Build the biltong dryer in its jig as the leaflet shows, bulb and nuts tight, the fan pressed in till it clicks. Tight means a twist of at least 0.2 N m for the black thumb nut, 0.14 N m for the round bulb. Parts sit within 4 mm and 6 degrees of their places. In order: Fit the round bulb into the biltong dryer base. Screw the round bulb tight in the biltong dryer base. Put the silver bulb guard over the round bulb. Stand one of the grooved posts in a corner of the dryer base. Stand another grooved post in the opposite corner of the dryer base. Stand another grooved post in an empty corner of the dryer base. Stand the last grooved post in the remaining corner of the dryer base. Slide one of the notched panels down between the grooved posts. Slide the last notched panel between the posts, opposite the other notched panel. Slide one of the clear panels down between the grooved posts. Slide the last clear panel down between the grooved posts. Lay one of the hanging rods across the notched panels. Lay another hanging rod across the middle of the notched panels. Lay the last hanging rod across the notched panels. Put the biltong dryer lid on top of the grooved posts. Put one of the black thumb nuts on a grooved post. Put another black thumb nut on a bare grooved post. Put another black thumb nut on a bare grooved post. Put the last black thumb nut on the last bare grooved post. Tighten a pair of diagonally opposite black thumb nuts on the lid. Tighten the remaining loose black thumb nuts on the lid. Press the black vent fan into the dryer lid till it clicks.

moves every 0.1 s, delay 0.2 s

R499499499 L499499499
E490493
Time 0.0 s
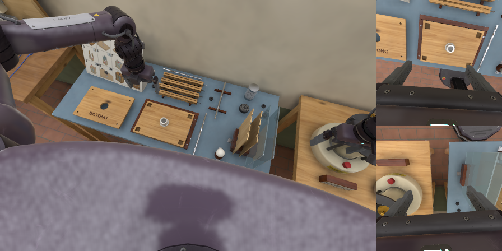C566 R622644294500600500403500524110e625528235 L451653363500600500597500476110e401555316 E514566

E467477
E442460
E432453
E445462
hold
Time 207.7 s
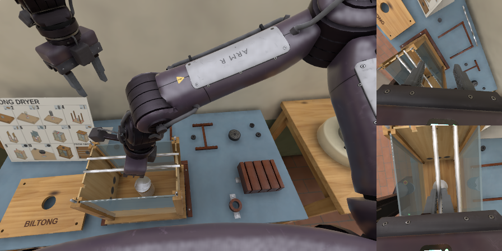C554 R458618299465594498494500600009e550525312 L435577340500600500552500585058e403497272 E496554

hold
hold
hold
R505488499e506490497
R510476500
R514470501
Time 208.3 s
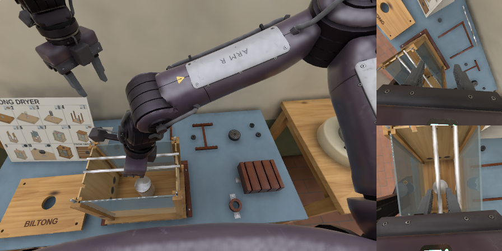C554 R458616299465594498494500600026e551523311 L435577340500600500552500585058e403497272 E496554

R519472502
R528478509
R537486516
R543491520
R546494521
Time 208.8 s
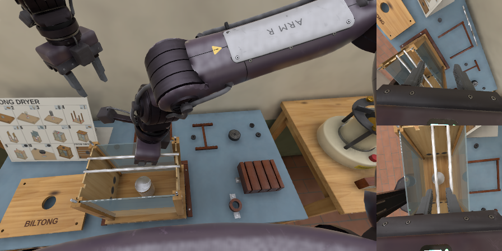C554 R471603304465594498494499600026e567517307 L435577340500600500552500585058e403497272 E496554

R547496521
R547496521e542502482
R547495522e539502480
R546495522e535504479
R546496522e531507480
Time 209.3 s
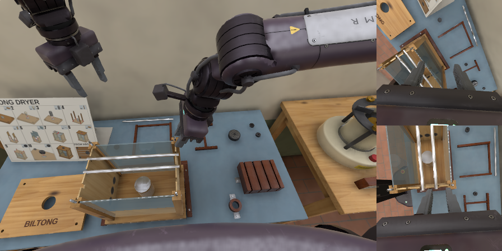C554 R494601314465594498494500600026e587518300 L435577340500600500552500585058e402497272 E496554

R546495522e527506480
R546495522e523505481
R546495522e520505482
R546495522e516505484
R546495522e512504487
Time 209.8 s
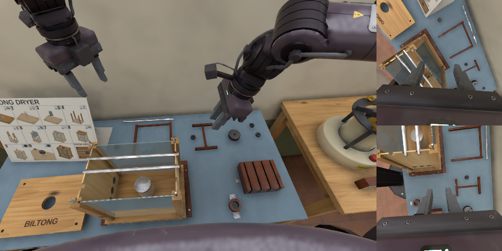C554 R522598328465594498494500600026e607522285 L435577340500600500552500585058e402497272 E496554

R546495522e509503490
R546495522e506501492
R546496522e503500495
R544495521e501498498
R539495518
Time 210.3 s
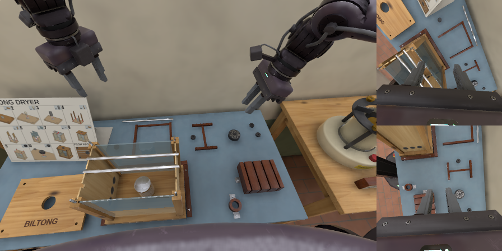C554 R545596339465594498494500600026e612524279 L435577340500600500552500585058e402497272 E496554

R531496514
R517498507
hold
hold
R498499499500500500500
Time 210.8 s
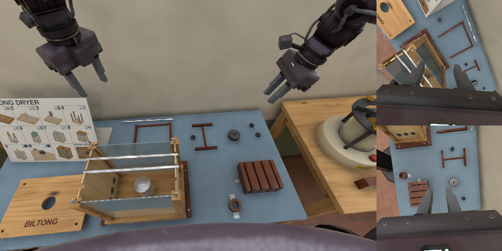C554 R561595347465594498494500600026e613524277 L435577340500600500552500585058e402497272 E496554

hold
hold
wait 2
R498499498
hold
hold
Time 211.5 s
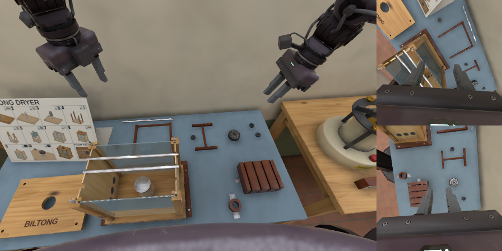C554 R561595347465594498494500600026e613523278 L435577340500600500552500585058e402497272 E496554

hold
R499500499 B500502495
B499508482
B499516464
B499523450
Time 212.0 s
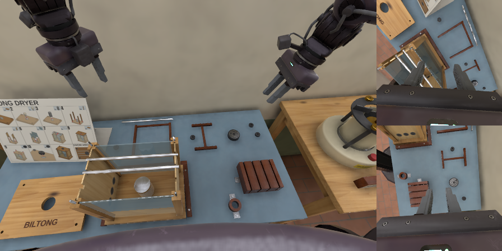C554 R560595347465594498494500600026e612523278 L435577340500600500552500585058e401497271 E496554

B498527442
B498527442
B499523448
B499517462
B499509479
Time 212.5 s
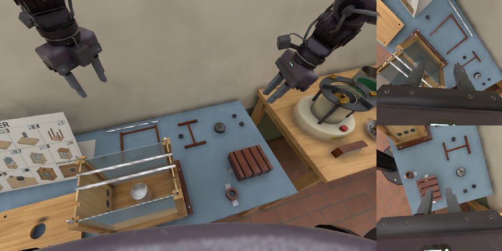C554 R561594347465594498494500600026e613524279 L435577340500600500552500585058e403497272 E496554

hold
R501499498
hold
hold
hold
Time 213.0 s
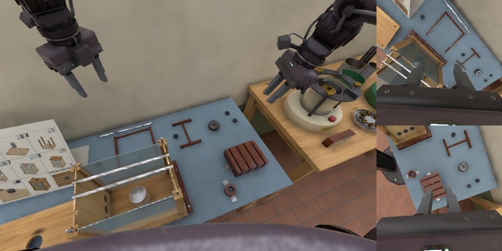C554 R560595347465594498494500600026e612523278 L435577340500600500552500585058e402497272 E496554

hold
hold
hold
L499502499
L494514502501496500500
L487528506501492500500
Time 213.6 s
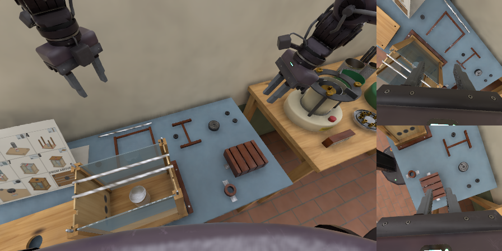C554 R560595347465594498494500600026e613523278 L435577340500600500552500585058e402497272 E496554

L482539510501489500500
L479546512502487500500
L478548512503486500500e484531515
L479547512503486499500e483537515
L479548512503487499500e484540515
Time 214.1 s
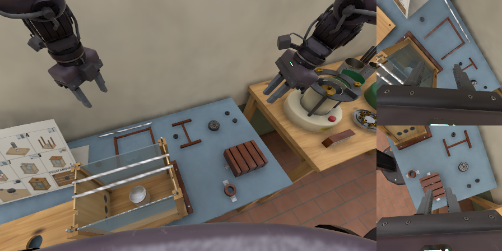C554 R560595347465594498494500600026e613523278 L427596346500600502536498593058e395509278 E496554

L478548512503487500500e489537514
L478547512502486500500e492537513
L479547512502486500500e494539512
L478548512503487500500e497536511
L478548512503487500500e501532511
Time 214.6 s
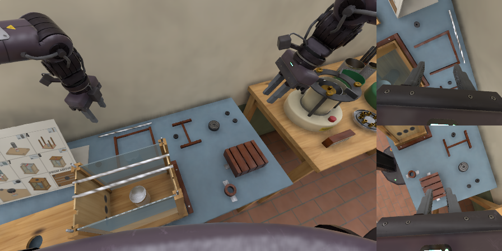C554 R560595347465594498494500600026e613524278 L416623353499600506510495599058e389529285 E496554

L478546512503486500500
L478546513503486500500
L478547513503487500500
L479547513503487500500
L482546512503489500500
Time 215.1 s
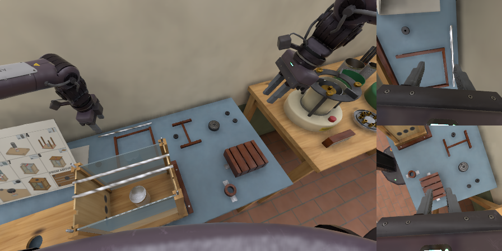C554 R560595347465594498494500600026e613524278 L405647360498600509487491599058e390542289 E496554

L486544510502492500500
L492539507501495500500
L498531504
L501517502
L501505500
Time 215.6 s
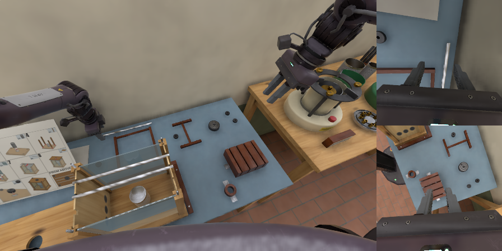C554 R560595347465594498494500600026e613524277 L396674366496599511468489594058e400563296 E496554

hold
hold
hold
hold
L500506500
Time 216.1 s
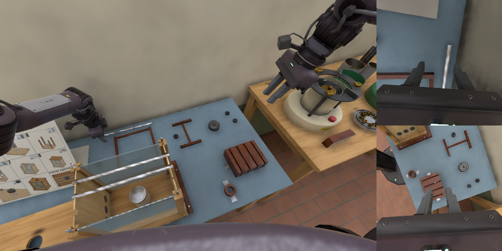C554 R560595347465594498494500600026e613524278 L396677366496599511469488594058e401564296 E496554

L500513501501501500500
L500516501
L500514501
L500508500
hold
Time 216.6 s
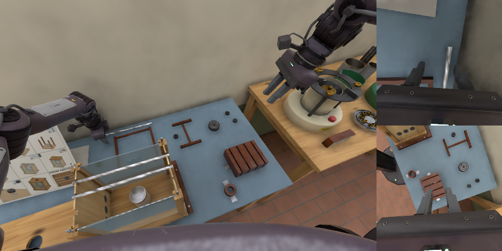C554 R560595347465594498494500600026e613524277 L396684367496599512470488594058e406570297 E496554

L500501498501500500460
L500501498500500500460
L500501498500500500460
hold
L499500501502500500460
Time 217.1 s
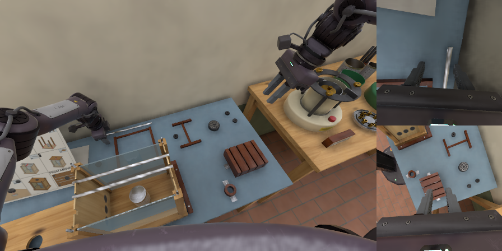C554 R560595347465594498494500600026e613524278 L396684367497599510470489595051e406570298 E496554

L500500499501500500464
L499499500
hold
hold
hold
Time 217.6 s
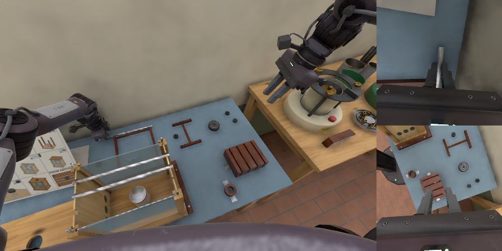C554 R560595347465594498494500600026e613524278 L396684368496599512470487594009e406570297 E496554

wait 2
L500488498
L501475497
L507465493500501500500
L515462487499503500500
L521458484499505499500
L525455482498506499500
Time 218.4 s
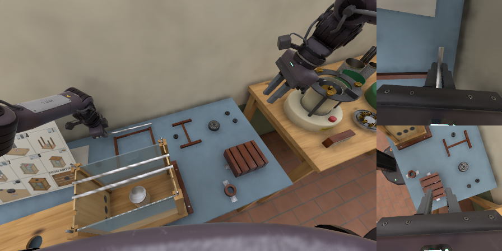C554 R560595347465594498494500600026e613524277 L398673366496599512471487595009e397559294 E496554

L526453480498506500500
L526453480498505500500
L526454480498505499500
L526454480498506499500
L526454480498506500500
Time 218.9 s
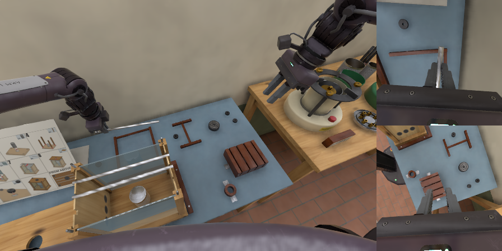C554 R560595347465594498494500600026e613524278 L411649356497599510481489598009e388543287 E496554

L526454481498506500500e500476494
L526454481498506500500
L526453481498505500500
L527453480498505499500
L527454480498506499500e509470496
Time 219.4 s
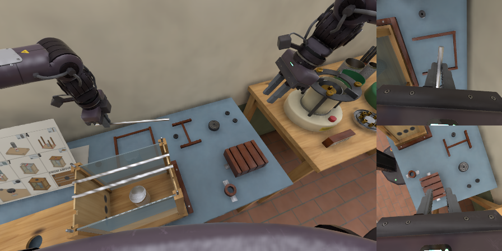C554 R560594347465594498494500600026e613523278 L424626347498600509492491599009e386532283 E496554

L527455479498506500500e514461495
L530457478498506500500e517462495
L535467474498506500500e517470497
L540479471498506500500e516479501
L543490469498506499500e516488507
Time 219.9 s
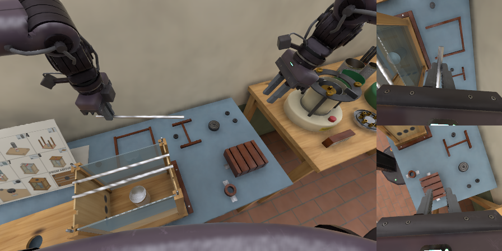C554 R560595347465594498494500600026e613523278 L439602336499600506503494600009e390516278 E496554

L545496468498506499500e519487508
L545499467498506499500e524484508
L545500466499506500500e525487511
L545500465499506499500e526492514
L545500466498506499500e528494515
